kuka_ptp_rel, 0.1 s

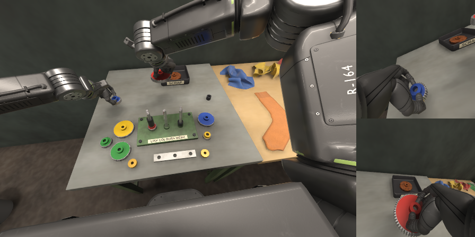R joints 125 9 -119 92 83 -74 130, 577 2 162, 20 22 -95, 74 -67 0, 12, tips 15 22 92, 14 55 93, 5 38 53, -9 36 47, -19 35 43. L joints 118 59 -124 117 63 -48 86, 540 210 81, 5 -29 -96, -98 -17 0, 12, tips 16 -22 91, 15 -55 92, 6 -38 53, -9 -36 47, -18 -35 43. Torso joints 612. Base. Camera 129 -9 453, 59 -8 -80, -14 -99 0

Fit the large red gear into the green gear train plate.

R: PTP_REL {A1 -0.12, A2 -0.04, A3 -0.04, A4 -0.21, A5 0.00, A6 0.06, A7 -0.14}
R: GRIP(0.0)
L: PTP_REL {A1 -0.09, A2 -0.13, A3 -0.01, A4 -0.21, A5 0.08, A6 0.09, A7 -0.07}
L: GRIP(0.0)
SET_base({forward -27.8, left 0.2, turn_left 0.03})
